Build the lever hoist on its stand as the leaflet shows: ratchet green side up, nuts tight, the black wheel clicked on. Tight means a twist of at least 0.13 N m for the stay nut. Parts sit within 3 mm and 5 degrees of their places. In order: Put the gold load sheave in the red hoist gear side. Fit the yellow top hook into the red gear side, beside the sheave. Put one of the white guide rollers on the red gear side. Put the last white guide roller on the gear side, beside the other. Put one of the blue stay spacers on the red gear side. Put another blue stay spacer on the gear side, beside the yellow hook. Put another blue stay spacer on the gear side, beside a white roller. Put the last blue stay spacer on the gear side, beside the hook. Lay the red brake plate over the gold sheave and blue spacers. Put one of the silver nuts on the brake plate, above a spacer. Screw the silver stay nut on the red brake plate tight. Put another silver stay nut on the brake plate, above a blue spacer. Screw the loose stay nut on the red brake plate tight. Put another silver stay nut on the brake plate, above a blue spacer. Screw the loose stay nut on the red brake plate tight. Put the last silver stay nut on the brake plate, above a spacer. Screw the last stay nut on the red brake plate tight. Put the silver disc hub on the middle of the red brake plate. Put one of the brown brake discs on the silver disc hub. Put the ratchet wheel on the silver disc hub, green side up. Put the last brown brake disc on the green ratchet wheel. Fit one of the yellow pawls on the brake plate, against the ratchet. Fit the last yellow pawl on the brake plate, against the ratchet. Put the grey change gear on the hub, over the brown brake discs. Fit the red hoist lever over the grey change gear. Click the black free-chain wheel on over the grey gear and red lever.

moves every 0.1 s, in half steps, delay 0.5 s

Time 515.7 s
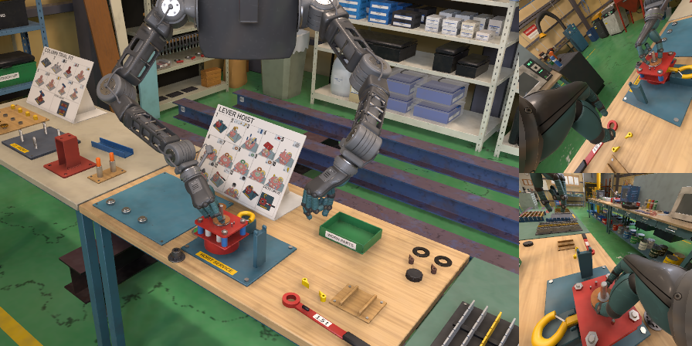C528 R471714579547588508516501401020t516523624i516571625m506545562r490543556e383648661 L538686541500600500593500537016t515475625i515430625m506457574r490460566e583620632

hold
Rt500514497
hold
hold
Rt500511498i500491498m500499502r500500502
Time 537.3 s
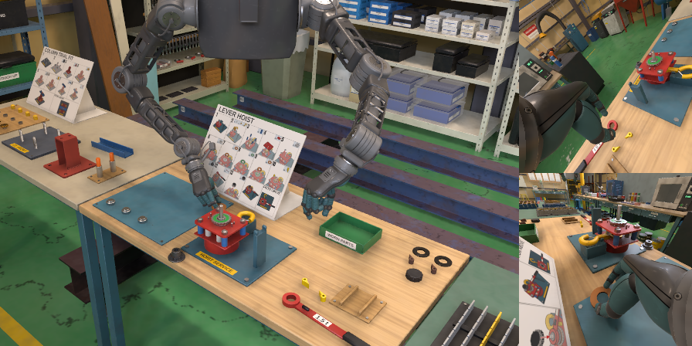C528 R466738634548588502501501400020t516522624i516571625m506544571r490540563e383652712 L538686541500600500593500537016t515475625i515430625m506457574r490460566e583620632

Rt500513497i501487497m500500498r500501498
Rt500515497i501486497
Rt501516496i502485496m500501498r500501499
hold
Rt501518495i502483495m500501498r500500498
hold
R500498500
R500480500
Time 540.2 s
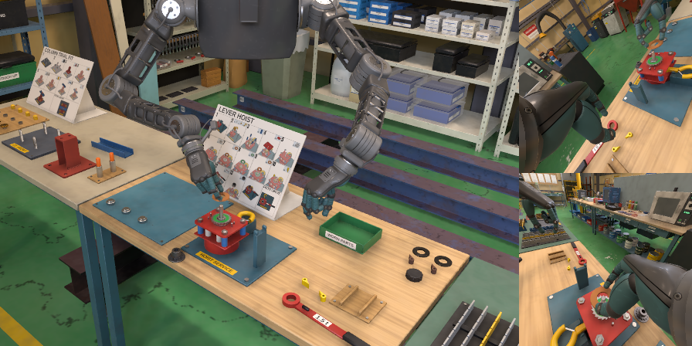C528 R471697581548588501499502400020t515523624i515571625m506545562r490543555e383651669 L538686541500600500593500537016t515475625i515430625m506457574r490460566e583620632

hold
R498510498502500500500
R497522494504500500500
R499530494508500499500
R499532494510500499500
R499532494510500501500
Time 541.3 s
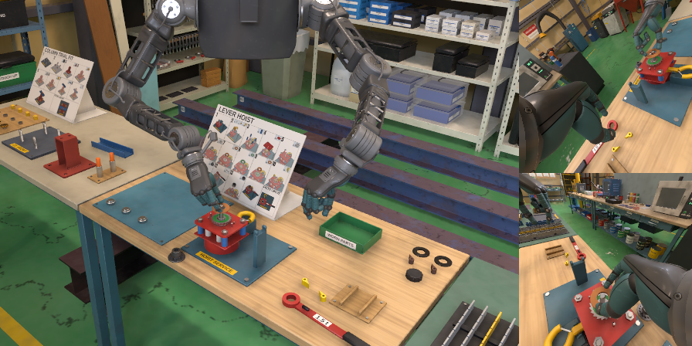C528 R471705579549587506499507400020t515523624i515571625m506545562r490543555e386652668 L538686541500600500593500537016t515475625i515430625m506457574r490460566e583620632

hold
hold
hold
R500502500
R500504500
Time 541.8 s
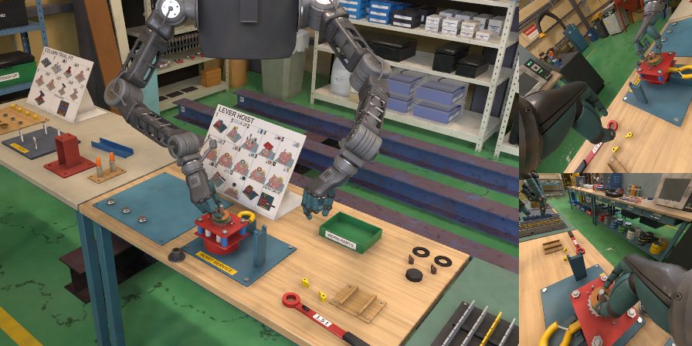C528 R471710578549587509499511401020t515523624i515571625m506545562r490543555e388653666 L538686541500600500593500537016t515475625i515430625m506457574r490460566e583620632

R500506500
R500506500
R500506500
R500506500
R500506500
R500508500
hold
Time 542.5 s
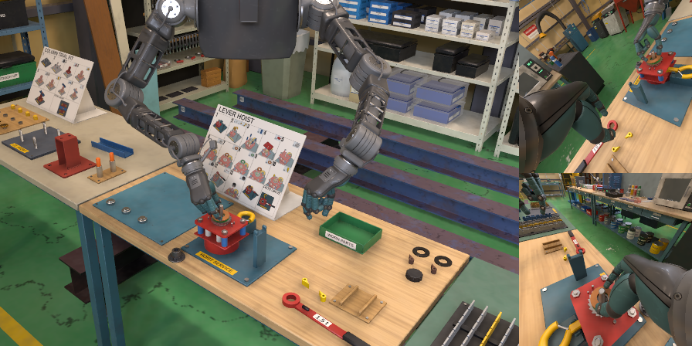C528 R471711578549587509499511401020t515523624i515571625m506545562r490543555e388653666 L538686541500600500593500537016t515475625i515430625m506457574r490460566e583620632

R500500500t500509498i501492499
hold
hold
hold
hold
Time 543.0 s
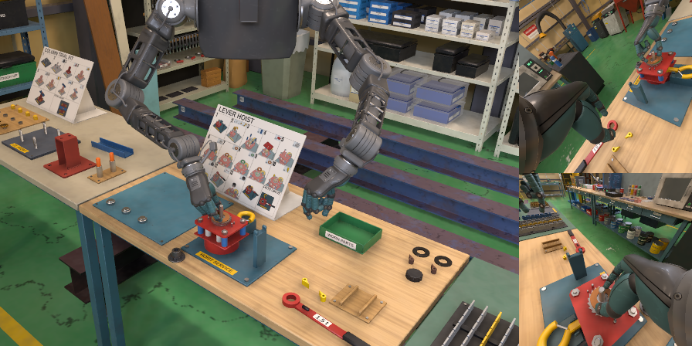C528 R471712578549587509499511401021t516523624i515571625m506545562r490543555e388653666 L538686541500600500593500537016t515475625i515430625m506457574r490460566e583620632

hold
R500500504t500507499i501494499
R501500508498500500500
R501502508494500501500
R501502506492500501500
R500502502490500499500
R500502502490500499500
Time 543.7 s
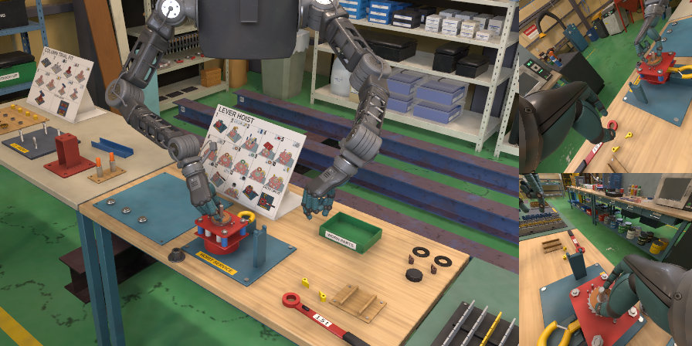C528 R471712578549587509499511401020t516523624i515571625m506545562r490543555e388653666 L538686541500600500593500537016t515475625i515430625m506457574r490460566e583620632

R500502500492500501500
R500500500
hold
hold
hold
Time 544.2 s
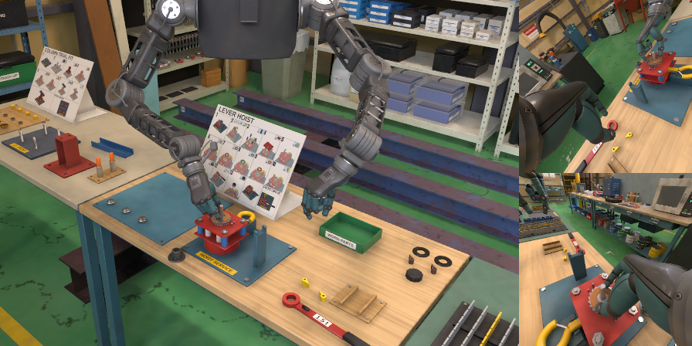C528 R471712579549587503499505400020t515523624i516571625m506545562r490543555e388654669 L538686541500600500593500537016t515475625i515430625m506457574r490460566e583620632

hold
R500502498500500498500
R500502496
R500502498
R500504500t501508498i500493498
R500504500t501507499i500494499
R500504500500500500500
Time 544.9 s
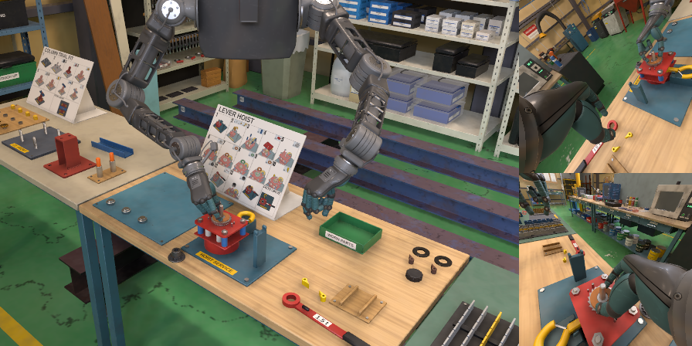C528 R471713579548588501499502400020t515523624i516571625m506545562r490543555e388655671 L538686541500600500593500537016t515475625i515430625m506457574r490460566e583620632

Rt501509498i501492498
Rt501512498i501491498
Rt501514497i501489497
Rt501516496i501487497
R500500500t501518495i501485496
hold
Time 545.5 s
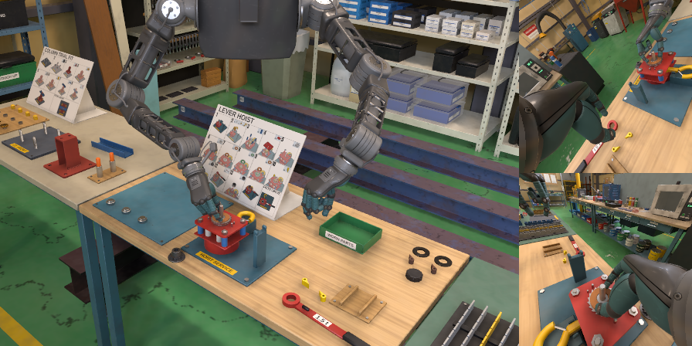C528 R471713579549587501499502400021t515522624i516570625m506545562r490543555e388655670 L538686541500600500593500537016t515475625i515430625m506457574r490460566e583620632

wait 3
Rt501514497i501488497m500499502r500499502
Rt500505499i500496499m500498507r500498506
Rt500498500i500504500m500500508r500499507
Rt500496500i500505500m500501507r500498508
Rt500496500i500506500m500500506r500499505
Rr500499503
Ri500501500
hold
hold
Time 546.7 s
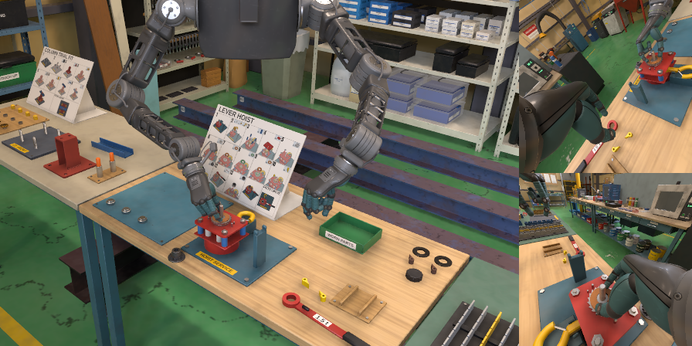C528 R471713579549587501499502400021t515522624i516571625m506544570r490542562e388655670 L538686541500600500593500537016t515475625i515430625m506457574r490460566e583620632

R500474502 L488502525500492500500
R496450502 L477504550500484500500
R476430504498496502500 L467506577500474500500
R448432507498492504500 L462506586500466500500
R416446508497486508500 L460506588500460500500
R395470512495480511500 L462506584500458500500
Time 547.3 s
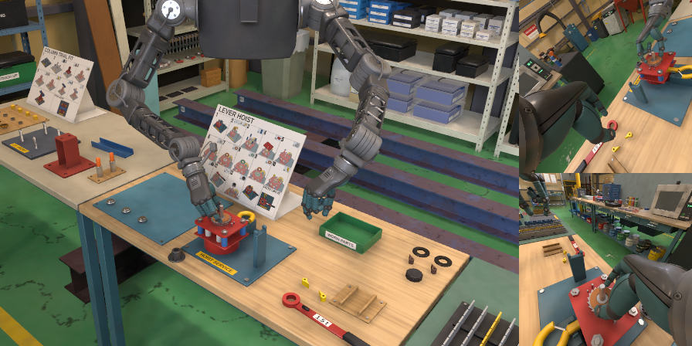C528 R471713579549587501499502400026t515518624i515576625m506543574r490540566e388655670 L538686541500600500593500537016t515475625i515431625m506457574r490460566e583620632

R383486513493476513500 L463504580500458502500
R381492513493474515500 L463504578500458502500
R383496513494472517500 L463508578502458500500e517516529
R383496513494470517500 L463506576502458500500
R383498513492468517500 L465506574500462500500
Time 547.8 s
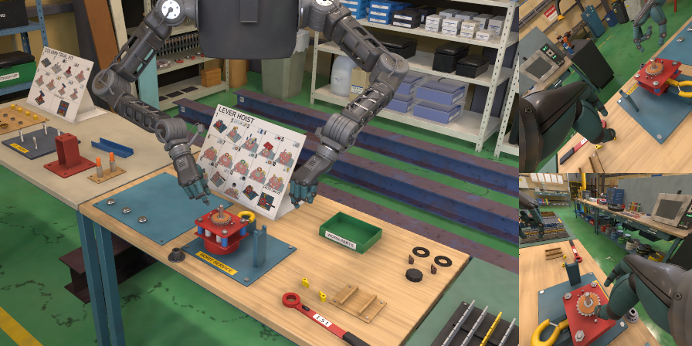C528 R459698580545589502505500400026t515518624i515576625m506543574r490540566e377647671 L530687560501600500580500560016t515475625i515431625m506457574r490460566e600622644

R381498515492468517500 L467506571500466500500
R383502515492468519500 L472508565500472500500
R383500513492468519500 L473508557500478500500
R385502515492468519500 L480510544500484500500
R383502515492468517500 L485510532500490500500
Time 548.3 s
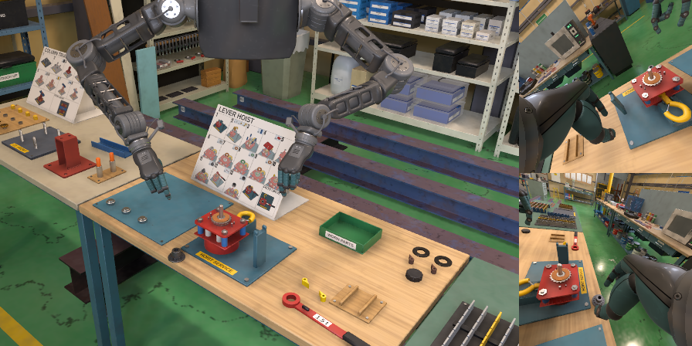C528 R429696583532595506529496405026t515518624i515576625m506543574r490540566e358624673 L521689580500600500554500584016t515475625i515431625m506457574r490460566e607625652

R385504515492470517500 L494506517
R387504515493472515500
R395504514493476515500
R403502511495480513500
R419504510497484508500
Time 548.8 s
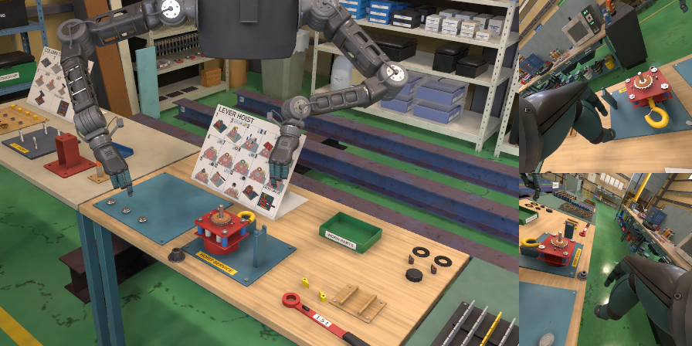C528 R399696587515599505555496416026t515518624i515576625m506543574r490540566e351609678 L514691594500600500535500594016t515475625i515431625m506457574r490460566e605633657

R432504508499488506500
R450504507498492504500
R464502503498496504500
R482502502
R494500501
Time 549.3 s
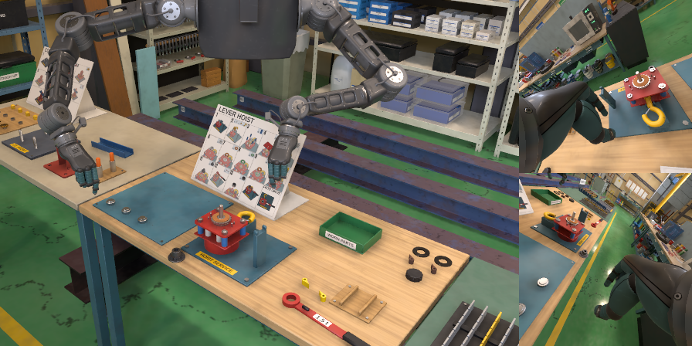C528 R371697590503600501571499430026t515518624i515576625m506543574r490540566e349604681 L514691595500600500534500594016t515475625i515431625m506457574r490460566e605634658

hold
hold
B501502500
B506507500
B514515500
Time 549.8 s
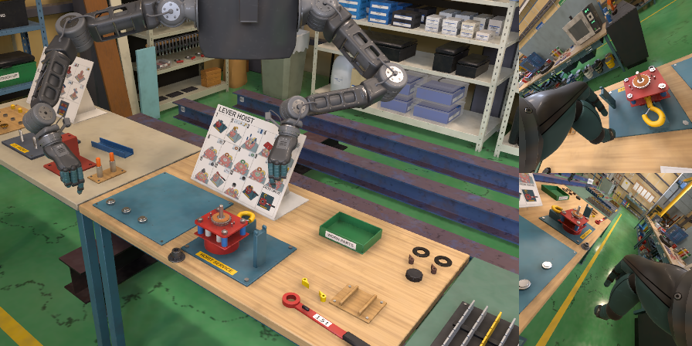C528 R362697591500600500575500434026t515518624i515576625m506543574r490540566e349604681 L514691595500600500535500594016t515475625i515431625m506457574r490460566e605634658

B523524500
B530532501
B536539501
B540544501
B545548500
B548551501
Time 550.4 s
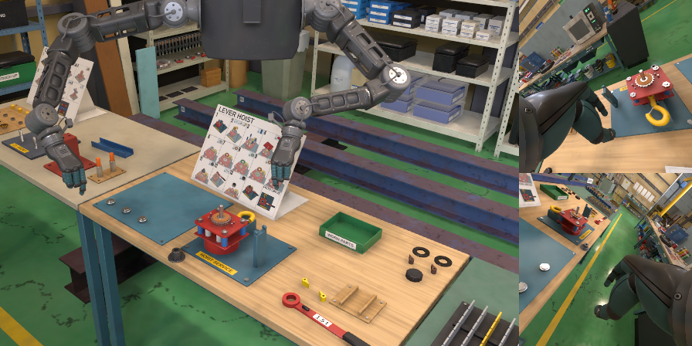C528 R365697588500600500575500434026t515518624i515576625m506543574r490540566e352604679 L517691592500600500535500594016t515475625i515431625m506457574r490460566e607634656

L500500498 B549553501
B549554501
B549552500
L498500500 B547550500
B543546501
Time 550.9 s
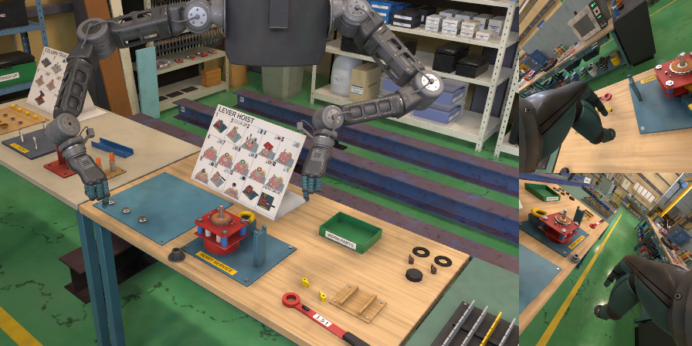C528 R388697569500600500575500434026t515518624i515576625m506543574r490540566e372604661 L539691574500600500534500594016t515475625i515431625m506457574r490460566e628634639

B538541501
B532534501
B525527500
B518519500
B511511500
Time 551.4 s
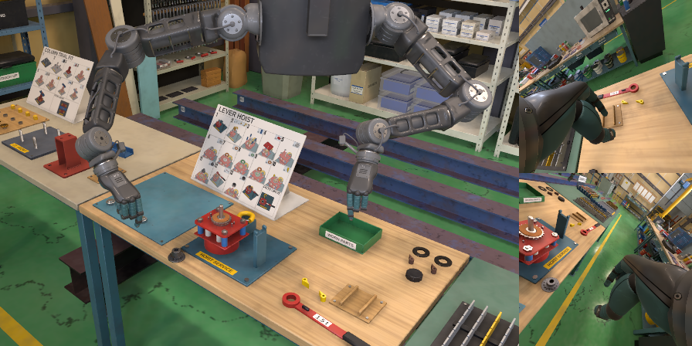C528 R415697545500600500575500434026t515518624i515576625m506543574r490540566e400604638 L567691550500600500534500594016t515475625i515431625m506457574r490460566e655634616

B504504497
B500500487
B499499471
B500500454
B500501440
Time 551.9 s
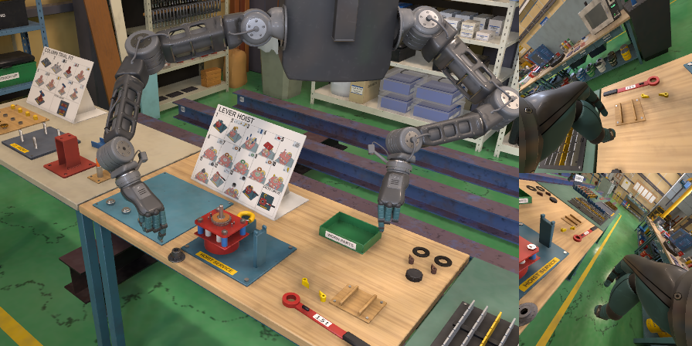C528 R431697533500600500575500434026t515518624i515576625m506543574r490540566e417604623 L583691538500600500534500594016t515475625i515431625m506457574r490460566e673634602

B500501430
B501500425
B501500424
B500500427
B499500435
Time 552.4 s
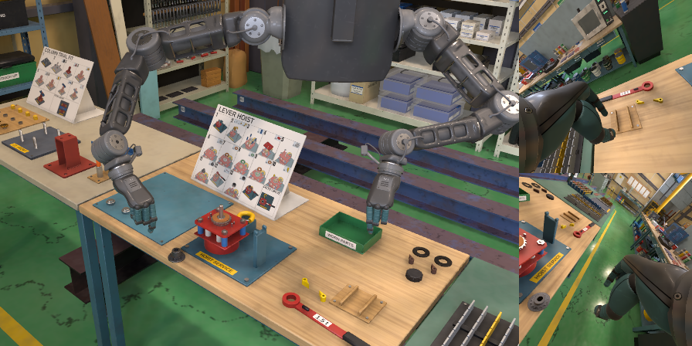C528 R421697544500600500569500428026t515518624i515576625m506543574r490540566e417604632 L573691536500600500542500591016t515475625i515431625m506457574r490460566e670634593

B500500447
B500500461
B500500478
hold
hold
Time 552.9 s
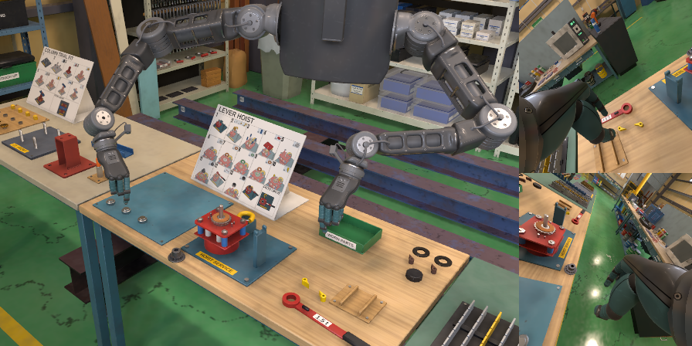C528 R399697583500600500548500412026t515518624i515576625m506543574r490540566e417604668 L544691536500600500564500577016t515475625i515431625m506457574r490460566e653634567

hold
hold
hold
hold
L502522500t500499500
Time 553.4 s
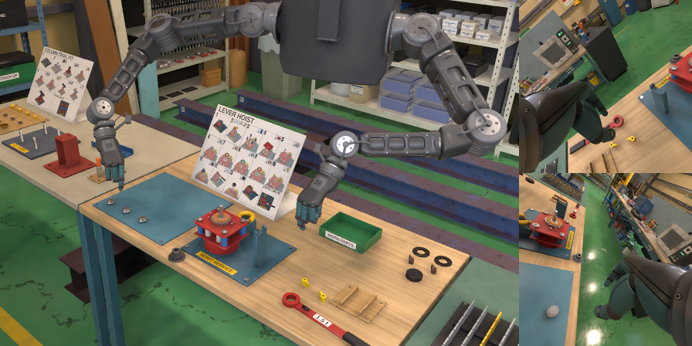C528 R394697598500600500540500408026t515518624i515576625m506543574r490540566e421604685 L533691538500600500571500570016t515475625i515431625m506457574r490460566e642634556

L502546498t500494499i500505499m500500499
L502572500t500498500i500503500m500499500
L502582498t500494499i500505499m500500499r500500499
L504588498t500501500i500499500m500500501r500500501
L504586498i499500500e485524515
L502578500r500500501
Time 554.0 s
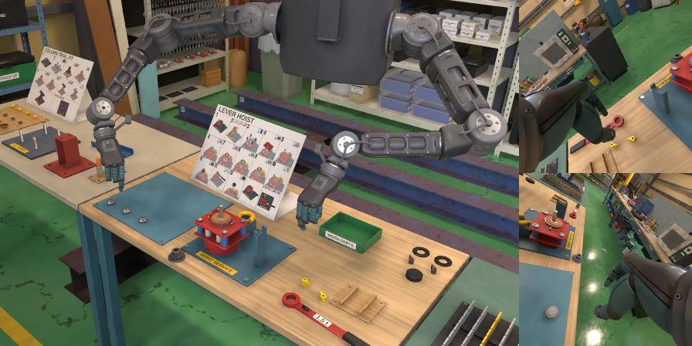C528 R394697598500600500540500408026t515518624i515576625m506543574r490540566e421604685 L533692538500600500571500571016t515475625i515431625m506457574r490460566e642635557

L500566500
L500554502
L502544500
L500530500
L500520500
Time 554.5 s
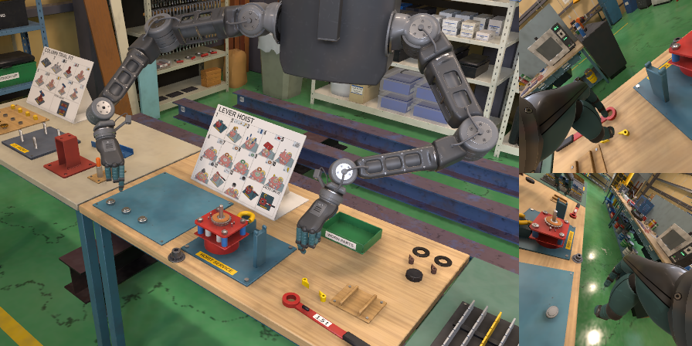C528 R394697598500600500540500408026t515518624i515576625m506543574r490540566e421604685 L534713537500600500571500571011t515472624i515434625m506457574r490460566e640641561

L500510500
hold
L500500500
hold
hold
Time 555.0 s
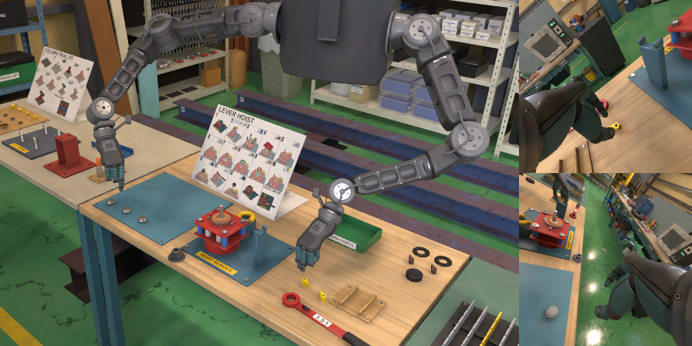C528 R394697598500600500540500408026t515518624i515576625m506543574r490540566e421604685 L534726537500600500571500571012t515473624i515434625m506457574r490460567e637645564

L493504495
L487508493500502500500
L487510493
L496512498
hold
hold
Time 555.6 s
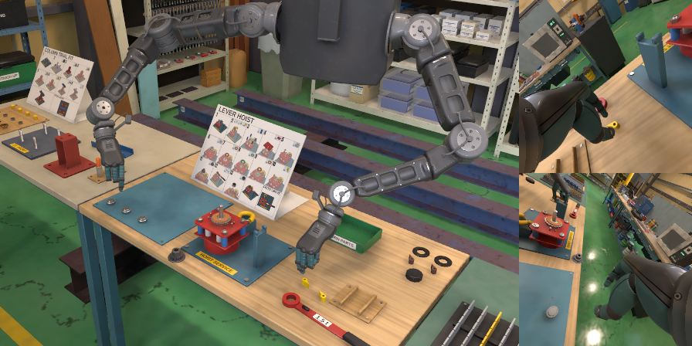C528 R394697598500600500540500408026t515518624i515576625m506543574r490540566e421604685 L534727537500600500571500571012t515473624i515434625m506457574r490460567e636646564

hold
hold
hold
L502512500500502500500
L502524500
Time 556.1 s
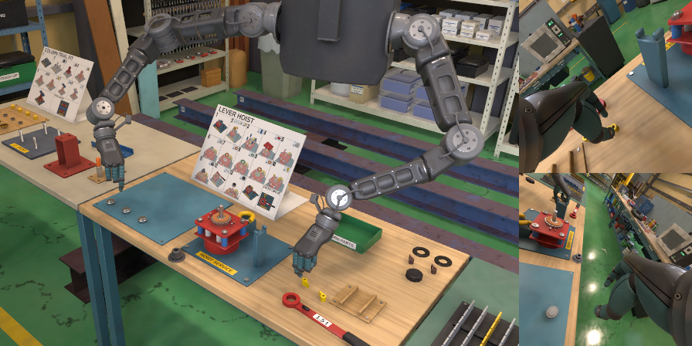C528 R394697598500600500540500408026t515518624i515576625m506543574r490540566e421604685 L532729536500600500571500570012t515473624i515434625m506457574r490460567e634647564

L502530502500502500500
L502526502e490504501
L502520500
L502514498
hold
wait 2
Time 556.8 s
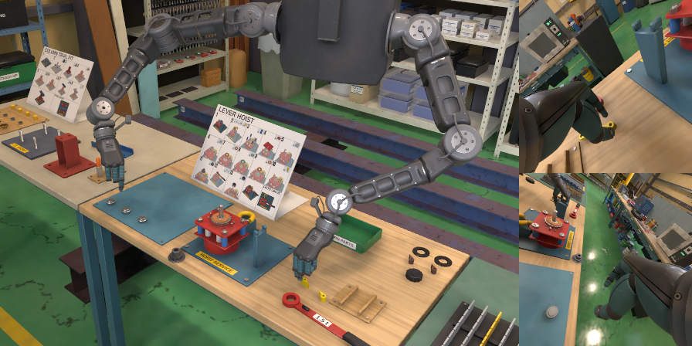C528 R394697598500600500540500408026t515518624i515576625m506543574r490540566e421604685 L532733536500600500572500569012t515473624i515434625m506457574r490460567e633648565

Lt500496500i501504500
hold
Lt500496500i500504500
Lt500496500i500504500
Li500504500
Lt500497500i501505500
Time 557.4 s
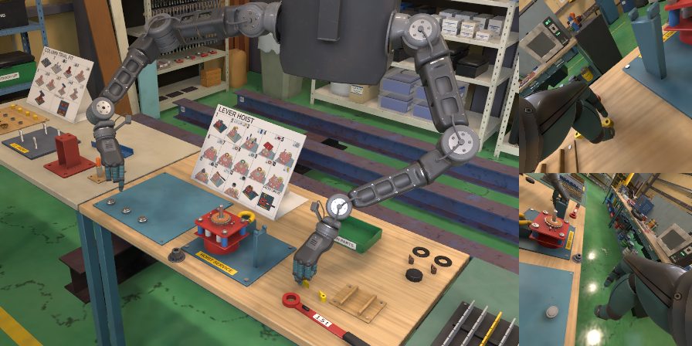C528 R394697598500600500540500408026t515518624i515576625m506543574r490540566e421604685 L533736536500600500572500569012t515473624i515434625m506457574r490460567e632648565

Lt500499500i499500500
Lt500497499i500503499m500500499r500500499
Lt500492497i501508497m500500497r500500497
Lt501491497i502510497
Lt501491497m500500497r500500497
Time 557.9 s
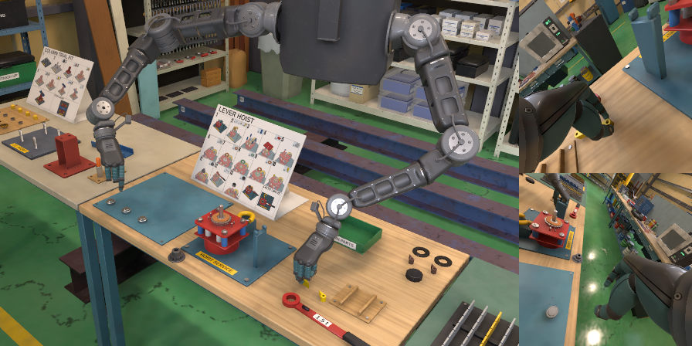C528 R394697598500600500540500408026t515518624i515576625m506543574r490540566e421604685 L533736536500600500572500569004t515467624i516439625m506457574r490460567e632648565

Lm500500497r500500497
Lm500500497r500500497
Lm500500497r500500497
hold
Lt501492498m500500497r500499497
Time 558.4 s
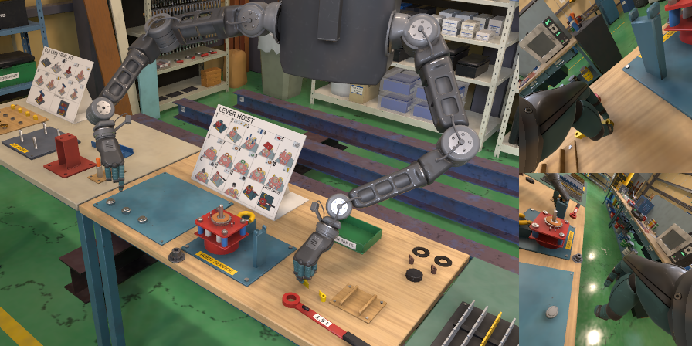C528 R394697598500600500540500408026t515518624i515576625m506543574r490540566e421604685 L533736536500600500572500569002t515466624i516441625m506456572r490460564e632648565

hold
Lm500500497r500499498
hold
Lm500499497r500499499
hold
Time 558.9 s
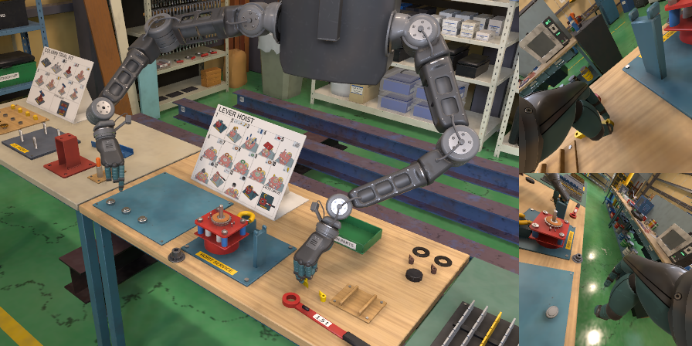C528 R394697598500600500540500408026t515518624i515576625m506543574r490540566e421604685 L533736536500600500572500569002t515465624i516441625m506456568r490460559e632648565

L500496500
L500478500t502491497r500499499
L498456500
L494428503500502500500
L489408507500504500500
L472398519500508500500e505472471
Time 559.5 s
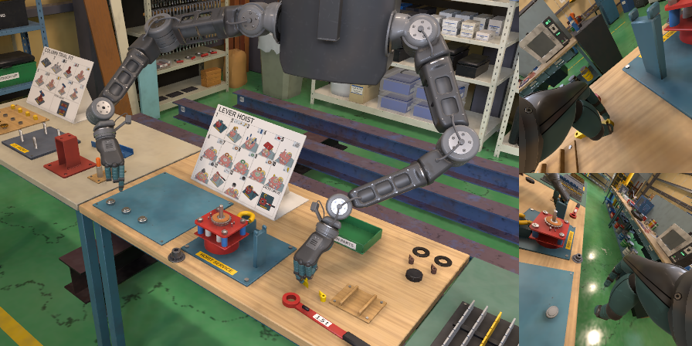C528 R394697598500600500540500408026t515518624i515576625m506543574r490540566e421604685 L533736536500600500572500569002t515466624i516441625m506455563r490458557e632648565

L455400532500510498500e485478471
L438414546500512498500e463490475
L427426555500512500500e448500483
L418442562500514500500
L412450565500516500500
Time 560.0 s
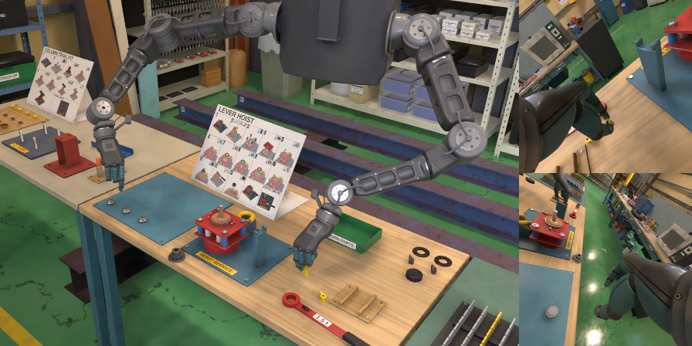C528 R394697598500600500540500408026t515518624i515576625m506543574r490540566e421604685 L532723537500600500573500568002t516465624i516441625m506455563r490457556e636644563

L408462567502516500500
L406470569502516500500e408508503
L406478571500514500500e404506507
L404484571500514500500
L404492571500514500500
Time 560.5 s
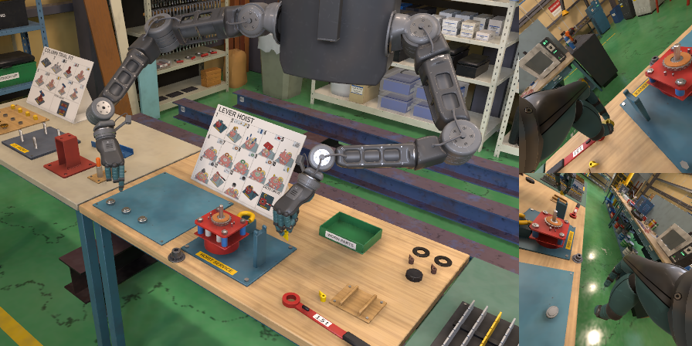C528 R394697598500600500540500408026t515518624i515576625m506543574r490540566e421604685 L516702548500600499580500561002t516465624i516441625m506455563r490457556e627642557

L404498571500514500500
L406506569500514502500e407500535
L410514567500512502500e411496539
L423524558500510502500
L438534548500506500500
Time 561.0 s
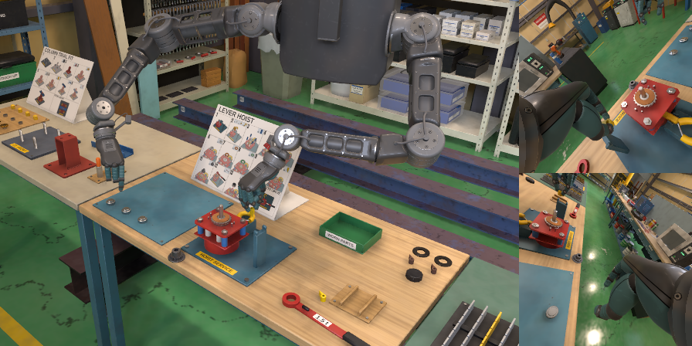C528 R394697598500600500540500408026t515518624i515576625m506543574r490540566e421604685 L493695565500600500587500550002t516465624i516441625m506455563r490457556e604645558

L464546528500504500500
L485550511
L498542500
L500530500
hold
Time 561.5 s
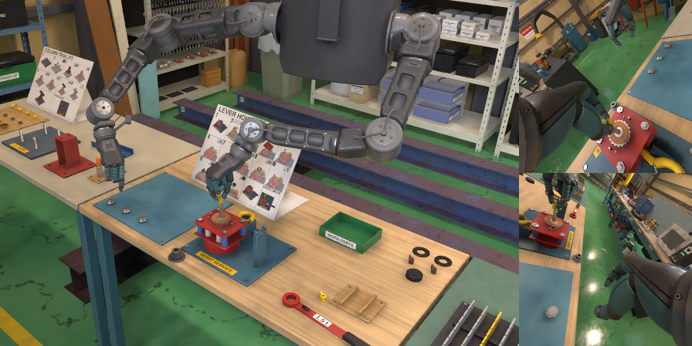C528 R394697598500600500540500408026t515518624i515576625m506543574r490540566e421604685 L470698582500600500592500540002t516465624i516441625m506455563r490457556e581645568

L502506500
hold
hold
hold
L498500500498500502500
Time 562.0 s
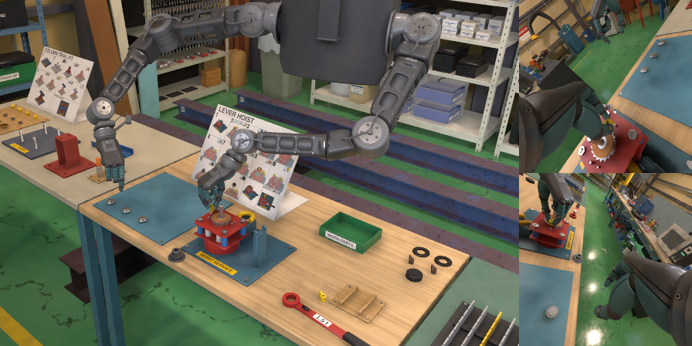C528 R394697598500600500540500408026t515518624i515576625m506543574r490540566e421604685 L465708586501600500592499538002t516465624i516441625m506455563r490457556e576647574

L498502502496496504500
L498504504495492507500t502492498
L498504504495492507500
L496504504496494504500
L498508502498496502500
L498510500
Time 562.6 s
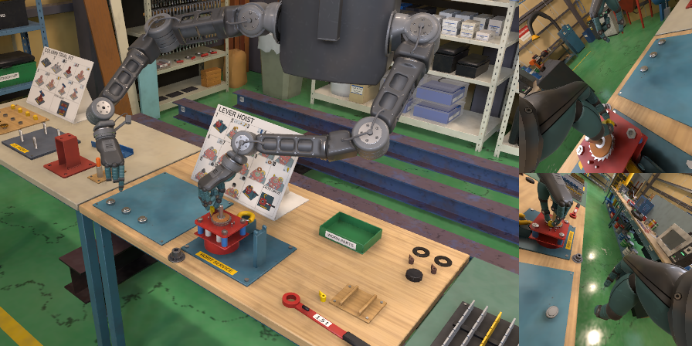C528 R394697598500600500540500408026t515518624i515576625m506543574r490540566e421604685 L465709586500600500592500538002t516465624i516441625m506455563r490457556e576647574

L500512498
L500512500
L502514500
L500512500
L500512500
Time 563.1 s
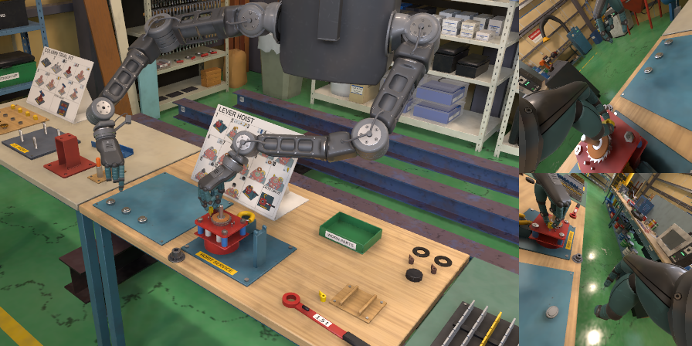C528 R394697598500600500540500408026t515518624i515576625m506543574r490540566e421604685 L464710587496600497590505543002t516466624i516441625m506455563r490457556e576649576

L500508500
L500506500
hold
hold
L500500500
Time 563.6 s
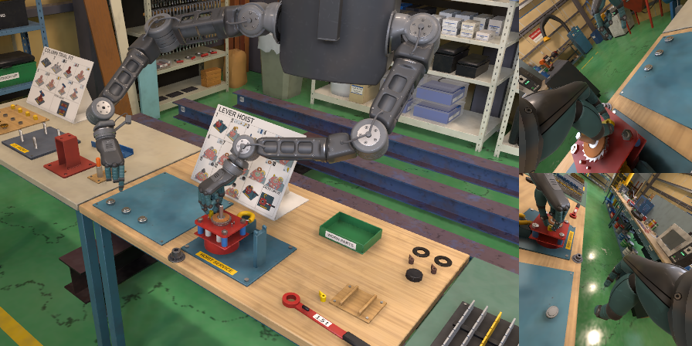C528 R394697598500600500540500408026t515518624i515576625m506543574r490540566e421604685 L464713586496600496590505543002t516466624i516441625m506455563r490457556e576650578

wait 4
Lt500495499i500505498
Lt500499500i500501500
Lt500502500i500498500
Lt500504500i500496500
Li500496500
Lm500500501
Li500498500m500500502r500502505
Lt499501500i499498500m500501507r500501505
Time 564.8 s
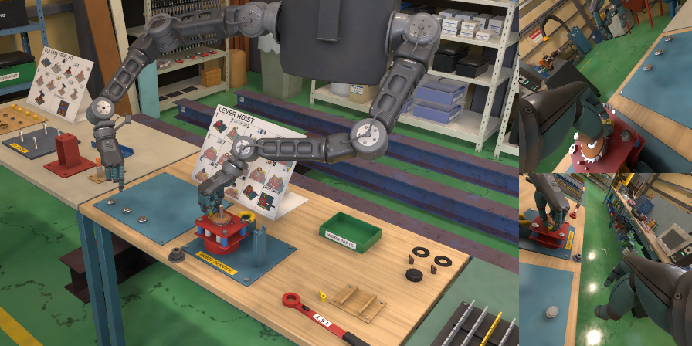C528 R394697598500600500540500408026t515518624i515576625m506543574r490540566e421604685 L464714587496600496590505543003t516466624i516441625m506455563r490457556e576650578

Lm500501504r500501506
Lt499501500m500501507r500501505
Lm500500505r500501505
Lt500501500m500500505
hold
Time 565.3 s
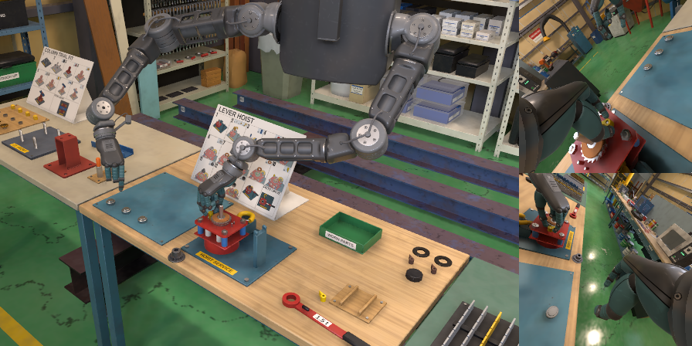C528 R394697598500600500540500408026t515518624i515576625m506543574r490540566e421604685 L464714587496600496590505543009t516470624i516436625m506455564r490458557e576650578

L500498500t500502500i500499500
L500480500t500501500
L500456500
L502426496
L509412491
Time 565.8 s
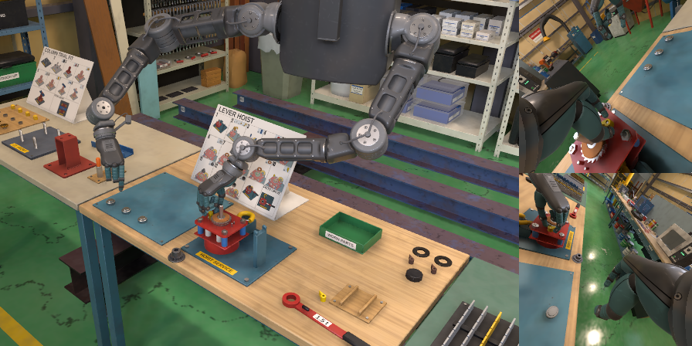C528 R394697598500600500540500408026t515518624i515576625m506543574r490540566e421604685 L464714587496600496590505543011t515471624i515435625m507457573r490460566e576650578

L531422471500498500500e529480447
L561452448502496498500e556480434
L582478428502494498500e578486436
L587492425502494498500e588492449
L586500428502494498500e591494459
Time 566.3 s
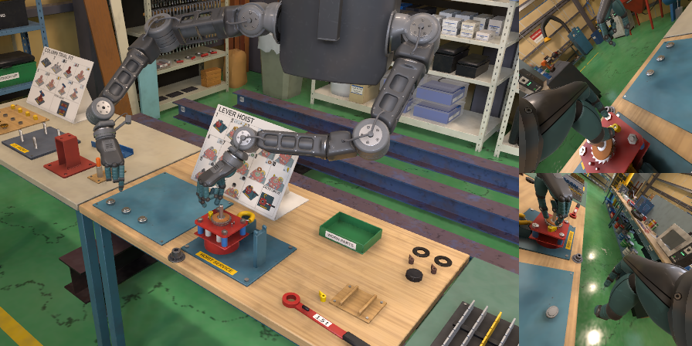C528 R394697598500600500540500408026t515518624i515576625m506543574r490540566e421604685 L464703586496600496590506543012t515473624i515434625m507457574r490460566e577649576

L585502426502492498500e589490465
L585508426502492498500e590488471
L585510426500492498500e588486476
L585516426502492498500e587484482
L585518426502492498500e585482486
